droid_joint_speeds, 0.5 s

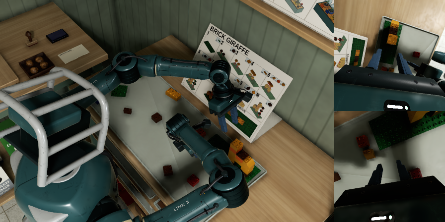R joints 104 11 -110 100 -100 71 -88, 466 13 72, 34 0 -94, -1 -100 0, 40. L joints 102 7 -95 54 113 -78 -35, 582 -31 186, 6 -34 -94, -99 -14 -1, 43. Torso joints 337. Base. Camera -1 -532 1140, 35 54 -77, 83 -55 -1

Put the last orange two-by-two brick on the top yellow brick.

[-0.02, -0.06, 0.01, -0.11, 0.01, -0.01, -0.05, 0.64, -0.07, 0.58, -0.06, 0.42, -0.04, 0.08, -0.12, 0.61, 0.000, 0.000, 0.000, 0.000]
